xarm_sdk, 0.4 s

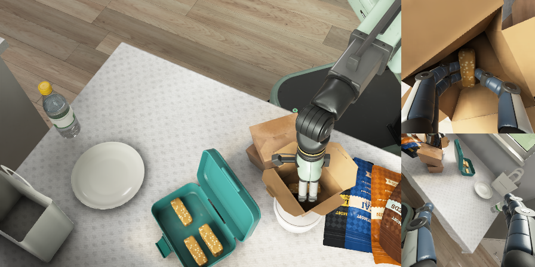R 637 -48 323, 23 79 -57, 91 4 42, 126, tips 0 -75 146, 12 74 147, -12 74 147. L 451 497 86, 0 14 -99, -37 -92 -13, 22, tips 0 20 144, 12 -21 145, -12 -19 145. Camera 746 887 1134, -8 -50 -86, -96 26 -7
right.set_servo_cartesian([637.5, -48.5, 323.1, 143.3, -45.2, 120.1])
right.set_gripper_position(850)
right.move_thumb(0.0, -74.9, 145.6)
right.move_index(11.5, 73.6, 146.8)
right.move_middle(-11.5, 73.6, 146.8)
left.set_servo_cartesian([451.3, 496.7, 86.3, -172.6, 3.2, -21.8])
left.set_gripper_position(149)
left.move_thumb(0.0, 19.6, 143.8)
left.move_index(11.5, -20.8, 145.4)
left.move_middle(-11.5, -18.6, 144.9)

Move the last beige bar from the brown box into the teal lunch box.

right.set_servo_cartesian([637.4, -48.6, 323.3, 143.3, -45.2, 120.1])
left.set_servo_cartesian([451.3, 496.7, 91.5, -172.6, 3.2, -21.8])
left.set_gripper_position(42)
left.move_thumb(0.0, 10.1, 141.3)
left.move_index(11.5, -10.3, 142.9)
left.move_middle(-11.5, -11.0, 143.3)
